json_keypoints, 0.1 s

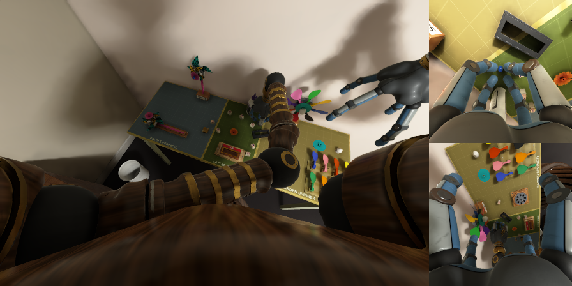R 376 -530 359, 0 1 -100, -8 100 1, 195, tips 0 -110 179, 110 0 179, 0 110 179, -110 0 179. L 590 -305 33, 1 -5 -100, -96 26 -2, 27, tips 0 23 179, 23 0 179, 0 -23 179, -23 0 179. Camera 95 -9 762, 43 -2 -90, -5 -100 0
{"right": {"points": [376.5, -530.4, 478.7, 384.6, -636.9, 357.9, 367.9, -422.2, 359.5], "thumb": [0.0, -109.6, 179.1], "index": [109.8, 0.0, 179.0], "middle": [0.0, 109.8, 179.0], "ring": [-110.1, 0.0, 179.0]}, "left": {"points": [588.8, -299.3, 153.2, 566.9, -298.9, 32.9, 612.4, -311.2, 33.8], "thumb": [0.0, 23.4, 179.1], "index": [22.8, 0.2, 179.0], "middle": [-0.1, -23.3, 178.9], "ring": [-22.9, 0.1, 179.0]}}

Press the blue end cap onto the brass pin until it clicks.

{"right": {"points": [376.7, -530.5, 478.6, 384.9, -636.9, 357.8, 368.1, -422.2, 359.5], "index": [110.1, 0.0, 179.1], "middle": [0.0, 110.1, 179.1], "ring": [-110.0, 0.0, 179.1]}, "left": {"points": [588.8, -300.3, 141.7, 567.0, -299.9, 21.3, 612.5, -312.3, 22.3], "thumb": [0.0, 23.5, 179.1], "index": [23.2, 0.3, 179.2], "middle": [-0.1, -23.7, 179.5], "ring": [-23.7, 0.3, 179.0]}}
